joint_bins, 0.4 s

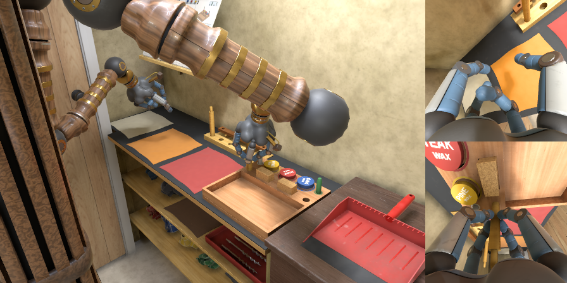R joints 48 59 -108 102 62 -62 -68, 601 -61 901, 6 33 -94, -62 75 23, 17, tips 0 -20 178, 17 0 179, 0 17 178, -20 0 178. L joints 17 -13 14 128 17 -77 71, 543 450 972, 64 9 -77, 15 -99 1, 77, tips 0 67 179, 32 0 179, 0 -30 179, 26 0 114. Torso joints 521. Base. Camera -171 -857 1531, 54 71 -46, 78 -63 -5

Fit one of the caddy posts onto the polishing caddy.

128 126 127 126 127 130 127 3 128 128 128 128 128 128 128 128 128 128 128 128 128 128 128 128 128 128 128 101 128 128 128 128 128 128 128 128 128 128 128 128 128 128 128 128
